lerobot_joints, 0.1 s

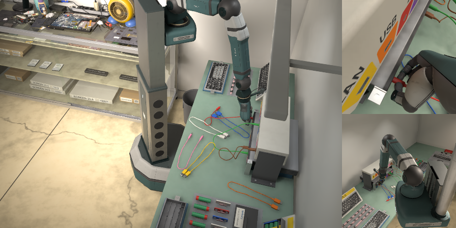R joints 67 69 93 3 70, 304 -478 53, 52 22 -82, -52 -68 -51, 0, tips 16 37 106, 18 57 108, 6 45 63. Torso joints 858. Base. Camera -495 -1496 1255, 24 68 -69, 95 -32 0
{"j1.pos": 66.8, "j2.pos": 69.4, "j3.pos": 93.1, "j4.pos": 2.6, "j5.pos": 70.0, "grip.pos": 0, "thumb_x.pos": 15.9, "thumb_y.pos": 36.8, "thumb_z.pos": 105.5, "index_x.pos": 18.5, "index_y.pos": 56.7, "index_z.pos": 107.8, "middle_x.pos": 6.3, "middle_y.pos": 45.3, "middle_z.pos": 62.8, "t1.pos": 858.3, "forward.pos": 0.0, "left.pos": 0.0, "turn_left.pos": 0.0}

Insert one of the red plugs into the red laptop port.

{"j1.pos": 66.9, "j2.pos": 69.2, "j3.pos": 93.3, "j4.pos": 2.6, "j5.pos": 70.4, "grip.pos": 3, "thumb_x.pos": 16.9, "thumb_y.pos": 32.8, "thumb_z.pos": 106.5, "index_x.pos": 18.5, "index_y.pos": 59.7, "index_z.pos": 107.8, "middle_x.pos": 6.3, "middle_y.pos": 45.4, "middle_z.pos": 62.9, "t1.pos": 858.4, "forward.pos": 0.1, "left.pos": 0.0, "turn_left.pos": 0.0}
